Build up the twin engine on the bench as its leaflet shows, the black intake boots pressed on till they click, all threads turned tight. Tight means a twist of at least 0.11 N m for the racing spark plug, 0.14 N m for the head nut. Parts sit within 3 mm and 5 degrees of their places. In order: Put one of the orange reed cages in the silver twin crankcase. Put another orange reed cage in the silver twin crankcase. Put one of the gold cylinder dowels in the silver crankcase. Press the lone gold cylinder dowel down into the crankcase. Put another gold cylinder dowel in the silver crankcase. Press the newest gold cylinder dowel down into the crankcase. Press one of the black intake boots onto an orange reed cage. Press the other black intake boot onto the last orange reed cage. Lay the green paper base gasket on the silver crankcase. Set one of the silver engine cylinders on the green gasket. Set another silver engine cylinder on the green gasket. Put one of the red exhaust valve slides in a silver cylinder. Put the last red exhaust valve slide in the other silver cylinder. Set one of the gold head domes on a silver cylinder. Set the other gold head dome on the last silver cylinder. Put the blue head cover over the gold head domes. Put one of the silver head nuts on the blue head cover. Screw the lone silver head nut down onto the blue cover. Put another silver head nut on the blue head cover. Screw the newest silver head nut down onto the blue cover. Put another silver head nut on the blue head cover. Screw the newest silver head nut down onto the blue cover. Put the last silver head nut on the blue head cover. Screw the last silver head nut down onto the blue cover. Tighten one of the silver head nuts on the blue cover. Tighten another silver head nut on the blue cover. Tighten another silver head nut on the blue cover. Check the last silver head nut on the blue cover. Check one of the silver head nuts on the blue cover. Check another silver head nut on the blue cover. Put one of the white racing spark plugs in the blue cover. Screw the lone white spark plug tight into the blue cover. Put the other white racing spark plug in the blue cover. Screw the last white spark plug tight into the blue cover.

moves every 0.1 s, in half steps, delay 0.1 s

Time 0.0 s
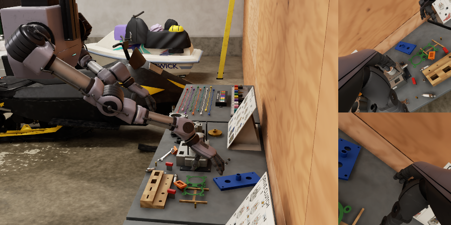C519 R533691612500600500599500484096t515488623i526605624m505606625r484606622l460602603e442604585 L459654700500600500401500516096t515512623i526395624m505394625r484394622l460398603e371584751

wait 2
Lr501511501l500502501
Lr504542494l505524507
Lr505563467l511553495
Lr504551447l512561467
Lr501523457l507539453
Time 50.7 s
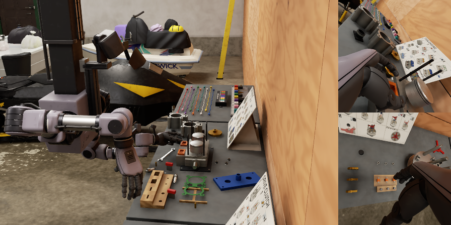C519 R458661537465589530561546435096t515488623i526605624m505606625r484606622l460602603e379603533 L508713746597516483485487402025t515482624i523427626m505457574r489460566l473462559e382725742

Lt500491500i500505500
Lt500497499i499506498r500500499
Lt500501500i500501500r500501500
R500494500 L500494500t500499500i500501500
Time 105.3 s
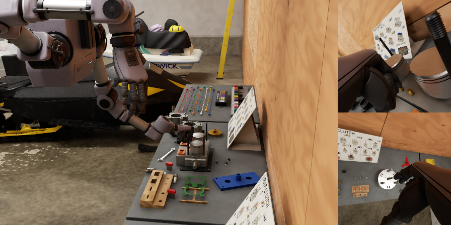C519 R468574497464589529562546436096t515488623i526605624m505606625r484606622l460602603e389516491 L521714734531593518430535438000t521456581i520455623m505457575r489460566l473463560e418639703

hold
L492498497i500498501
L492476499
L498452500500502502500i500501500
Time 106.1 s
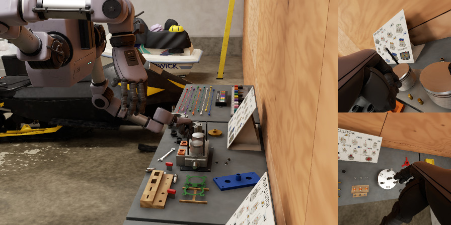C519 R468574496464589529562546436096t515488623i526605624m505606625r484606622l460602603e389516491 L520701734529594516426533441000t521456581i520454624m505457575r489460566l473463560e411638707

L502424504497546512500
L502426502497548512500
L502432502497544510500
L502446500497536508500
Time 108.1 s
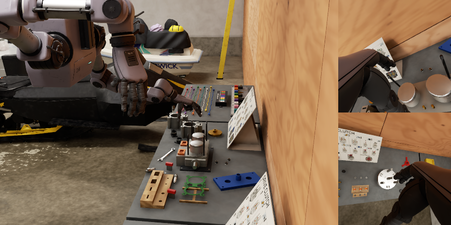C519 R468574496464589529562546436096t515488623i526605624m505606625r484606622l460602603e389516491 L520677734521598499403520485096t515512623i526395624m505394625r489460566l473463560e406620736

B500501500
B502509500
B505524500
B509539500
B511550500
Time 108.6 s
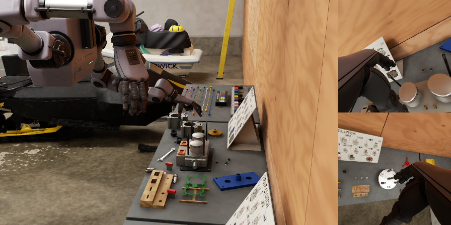C519 R469573500464589529562546436096t515488623i526605624m505606625r484606622l460602603e390516495 L521678737521598499403520485096t515512623i526395624m505393625r489460566l473463560e408620739

B512556500
B512558500
B511555500
B510547500
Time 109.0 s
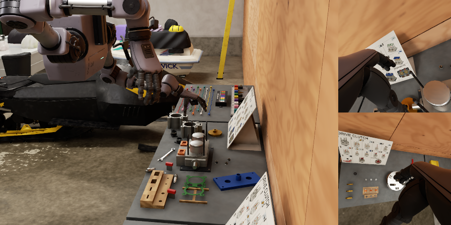C519 R478574523464589529562546436096t515488623i526605624m505606625r484606622l460602603e399516517 L530677760521598499403520485096t515512623i526395624m505393625r489460566l473463560e416620761

B508536500
L500500498 B505521500
hold
hold
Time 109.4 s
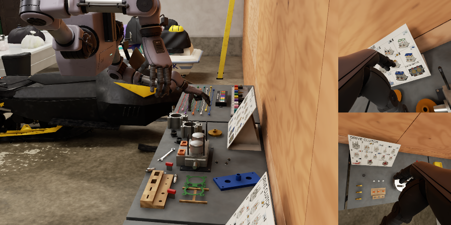C519 R484574538464589529562546436096t515488623i526605624m505606625r484606622l460602603e405516533 L536677776521598499403520485096t515512623i526395624m505393625r489460566l473463560e422620777

hold
hold
hold
hold
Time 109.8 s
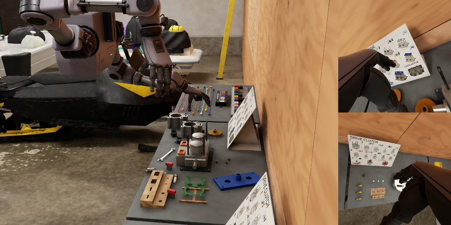C519 R483574538464589529562546436096t515488623i526605624m505606625r484606622l460602603e405516532 L536677775521598499403520485096t515512623i526395624m505393625r489460566l473463560e422620777

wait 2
L492514503500508502500t500494501i500504501m500502500
L480530506500520504500t500490501i499507501m500506500
L467548509503532508500t500488501i499510500m500509500
L459562511503542510500t500489500i499510500m500511500
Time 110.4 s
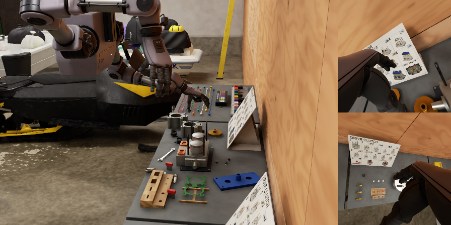C519 R483574538464589529562546436096t515488623i526605624m505606625r484606622l460602603e405516532 L534680776519598498402519491094t515507624i525399625m505396625r489460566l473463560e421619778

L453574514503548510500t500489500i499510500m500511500
L449576516505550510500t500489500i499510500m500511500
L447580514505552512500i499511500m500511500
L447580512505554512500t500493500i500505500m500511500
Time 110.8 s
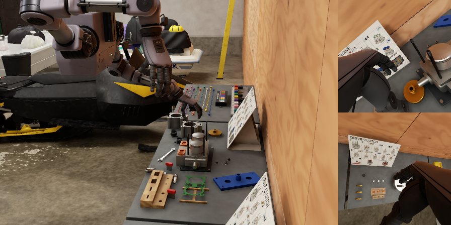C519 R483574538464589529562546436096t515488623i526605624m505606625r484606622l460602603e405516532 L524695778511599496404512524067t515493624i524412625m505409625r489460566l473463560e422616781

L449580512507556510500i500505500m500505500
L453572510507550508500t500501500i500501500m500501500
L458566507505546508500t500493500i500505500m500503500r500500499l500500499
L468548504504534506500t500501500i500501500m500501500r500500499l500499500
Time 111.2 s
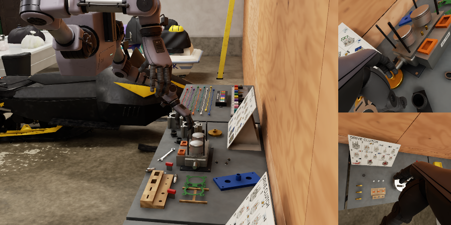C519 R483574538464589529562546436096t515488623i526605624m505606625r484606622l460602603e405516532 L513712781503600498419504559053t515487624i524419625m505418625r489460566l473463560e430619779

L478534504504524504500t500496500i500502500m500502500l500499500
L488516503t500501500i500499500r500500501l500500501
Lr500500501
hold
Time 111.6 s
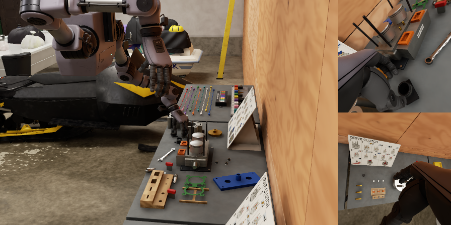C519 R483574538464589529562546436096t515488623i526605624m505606625r484606622l460602603e405516532 L508720782500600500431500573049t515485624i523421625m505420625r489460565l473462560e435622775

hold
L498516500
L498532498
L500538496
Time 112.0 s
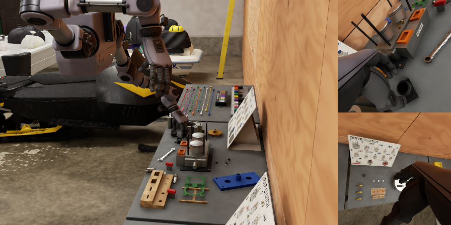C519 R483574538464589529562546436096t515488623i526605624m505606625r484606622l460602603e405516532 L507722782500600500431500572050t515485624i523420625m505420625r489460566l473462560e436622774

L500534498500502500500t500499500i500502500m500501500
L500534502t500495500i500505500m500505500
L500530500t500492500i499509500m500508500
L502518498t500489500i499510500m500510500
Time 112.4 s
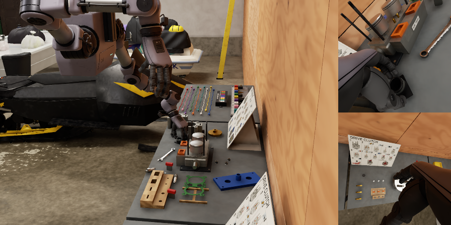C519 R483574538464589529562546436096t515488623i526605624m505606625r484606622l460602603e405516532 L507729782500600500432500573044t515483624i523424625m505423625r489460566l473462560e445625768

L500506500t500489500i499511500m500511500
Lt500491500i499506500m500510500
Lt500500499i500502500m500500499
Lt501484495i499508497m500505497r500500498l500500498
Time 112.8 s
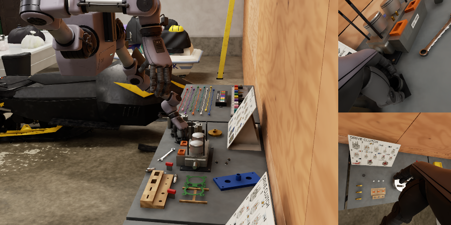C519 R483574538464589529562546436096t515488623i526605624m505606625r484606622l460602603e405516532 L507731782500600500432500573029t515476625i522432626m505432626r489460566l473462560e449625766

Lt503469489i499515495m500513494r500500497
Lt505459482i498521492m500519492l500500497
Lt505461483r500500497
L500496502t505461483i498522493m500520492r500500497l500500498
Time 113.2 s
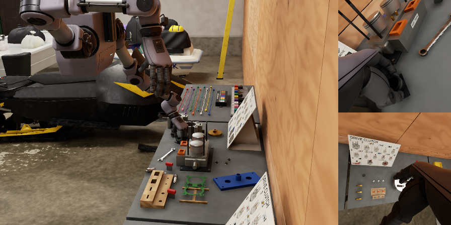C519 R483574538464589529562546436096t515488623i526605624m505606625r484606622l460602603e405516532 L507731782500600500432500573026t515474624i522433625m505432625r489460563l473462558e449625766

L500476502500498500500l500500498
L500456500500494500500r500500497l500500498
L499448492500480502500
L503450484500466500500t506461482r500499497l500500498
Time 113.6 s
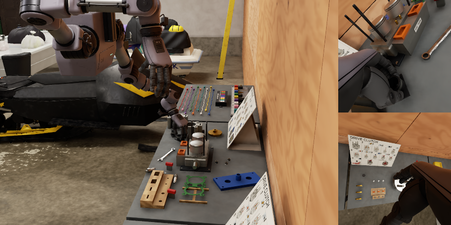C519 R483574538464589529562546436096t515488623i526605624m505606625r484606622l460602603e405516532 L507725782500600500429499571026t514474624i522433626m505432625r489460560l473462555e441625770

L502454478500452500500
L502460474498442500500
L506464469498438498500i498522492r500499498l500499498
L506466469500438498500
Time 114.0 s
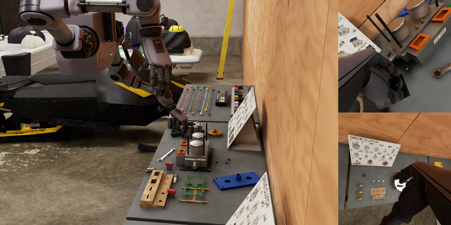C519 R483574538464589529562546436096t515488623i526605624m505606625r484606622l460602603e405516532 L508715777498600500409499541026t514474624i522433626m505432625r488459558l473462553e423622775

L506470467500436498500
L507476463500432498500
L509482459500430498500t506462483i498521492r500499500l500499499
L509486457502428500500
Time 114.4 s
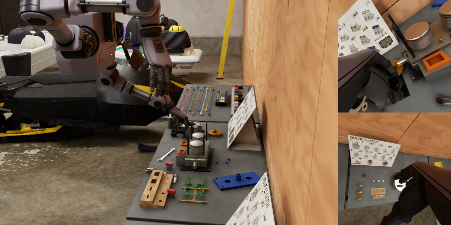C519 R483574538464589529562546436096t515488623i526605624m505606625r484606622l460602603e405516532 L509709770499600499400499495026t514474624i522433626m505432625r488458556l473461552e412626767

L509490457502430500500
L509494459500436500500
L507498463500444500500
L506500469500454500500
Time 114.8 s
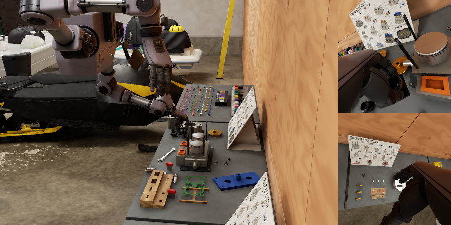C519 R483574538464589529562546436096t515488623i526605624m505606625r484606622l460602603e405516532 L510707761500600499414500449026t515474624i522433625m505432625r488457556l472461551e410635751

L504500472500460500500
L506500471500460502500
L505502465500454502500
L507504459502444500500
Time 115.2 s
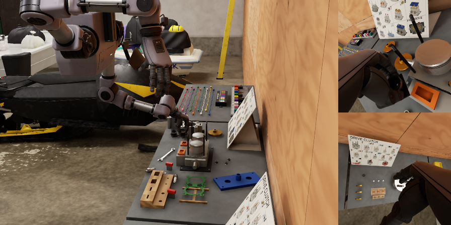C519 R483574538464589529562546436096t515488623i526605624m505606625r484606622l460602603e405516532 L512707755500600499434500425026t515474624i522433625m505432625r488457556l472461551e414640738

L507506457502440500500
L509506459500442500500
L506510469500452502500
L503518482500466502500
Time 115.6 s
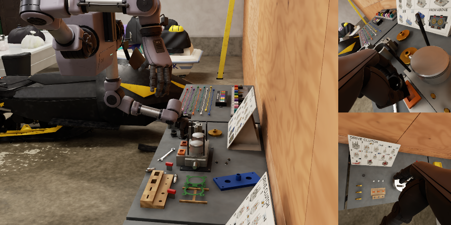C519 R483574538464589529562546436096t515488623i526605624m505606625r484606622l460602603e405516532 L513708746501600500471500404026t515474624i522433625m505432625r488457556l472461551e424643723

L501520492500480500500
L500510498500492500500
L500502500t507461483i498522492m500520491l500499500
hold
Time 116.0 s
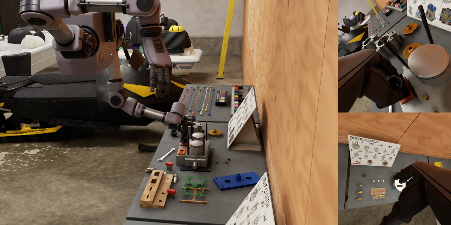C519 R483574538464589529562546436096t515488623i526605624m505606625r484606622l460602603e405516532 L513711745500600500483500401026t515474624i522433625m505432625r488457556l472460551e429643719

hold
L500504500504498506500
L502506498509496509500
L506508498511494511500
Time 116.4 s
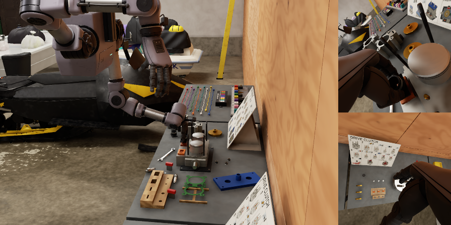C519 R483574538464589529562546436096t515488623i526605624m505606625r484606622l460602603e405516532 L513712745497600503485503401026t516474624i522433625m505433625r488457556l472460551e432643718

L504508498511494511500
L502508500
L500508500t504461483m500519492
L500504498502500500500
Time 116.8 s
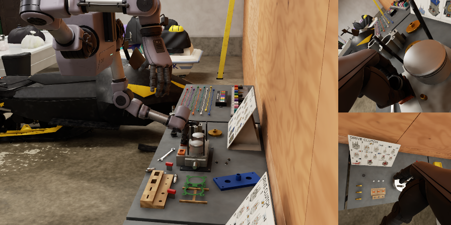C519 R484574538464589529562546436096t515488623i526605624m505606625r484606622l460602603e405516532 L513713745492599508487507401026t516474624i522433625m505433625r488457556l472460551e436643716

L504500496
L506500494
L504502496
L500502498494500494500
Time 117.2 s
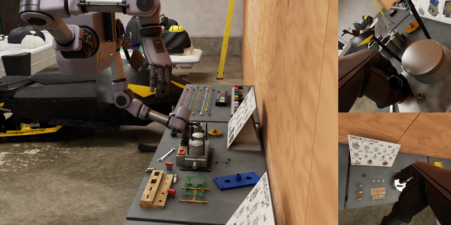C519 R483574538464589529562546436096t515488623i526605624m505606625r484606622l460602603e405516532 L514714744492599509487508401026t515474624i522433625m505433625r488457556l472460551e437642715

L498502500489500487500
L494504502487500485500
L496504500489500485500
L498502502493500490500
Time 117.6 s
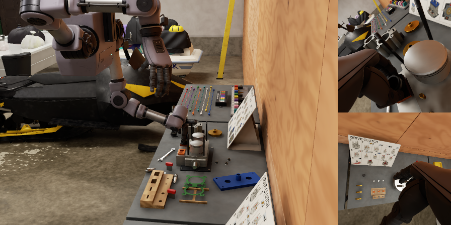C519 R483574538464589529562546436096t515488623i526605624m505606625r484606622l460602603e405516532 L514714744500600502488502401026t515474624i522433625m505432625r488457556l472460551e433643717

L498502502
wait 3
L498508500
L498514500
L498520500
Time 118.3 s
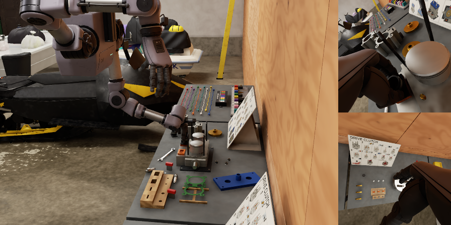C519 R483574538464589529562546436096t515488623i526605624m505606625r484606622l460602603e405516532 L514714745503600500488500401026t515474624i522433625m505433625r488457556l472460551e430643718

L498526500
Lt505460482
L498526498
hold
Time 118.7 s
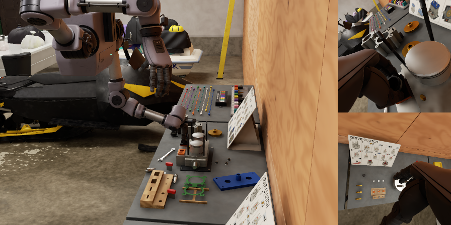C519 R483574538464589529562546436096t515488623i526605624m505606625r484606622l460602603e405516532 L514715745503600500488500401026t514475624i522434625m505434624r488457556l472460551e431643718

hold
L496518498
L496510498
L498502498
L498496498
hold
L498496500
hold
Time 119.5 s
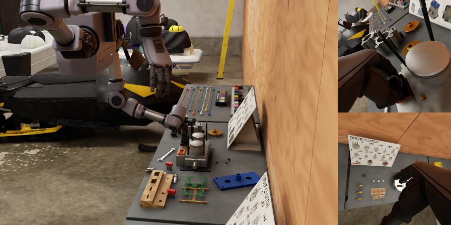C519 R484574538464589529562546436096t515488623i526605624m505606625r484606622l460602603e405516532 L513715745503600500488500401026t515474624i522434625m505433625r488457556l472460551e430643718

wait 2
L500498500t502479494i499511497m500510496
L500500500t499500500i500501500m500501500
Lt500501500i500499500m500499500
hold
L498502498t500500499i500499500m500499500
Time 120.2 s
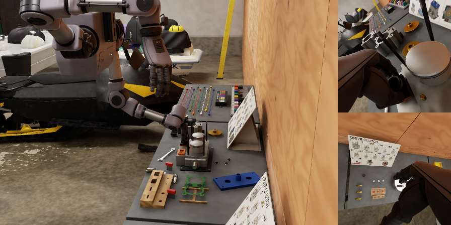C519 R483574538464589529562546436096t515488623i526605624m505606625r484606622l460602603e405516532 L513714745503600500488500401031t515477624i522431626m505431625r488457556l472460551e430643718

Li500499500m500499500
Lt500504500i500496500m500495500
Lt500508500i501491499m500491500r500502505l500502504
Lm500489500r500501505l501503505
Lt500503501m500490500r500501505l501502506
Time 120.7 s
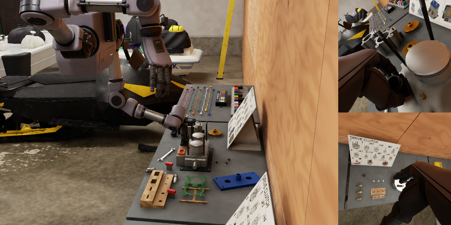C519 R483574538464589529562546436096t515488623i526605624m505606625r484606622l460602603e405516532 L513715744503600500488500401041t515482624i523425625m505426625r488459558l473461553e430643718

L500488502i500500501m500493500r500501505l500501505
L500466502m500501500r500501505
L500456502t501502500i500499500m500501500
L500462502m500503501
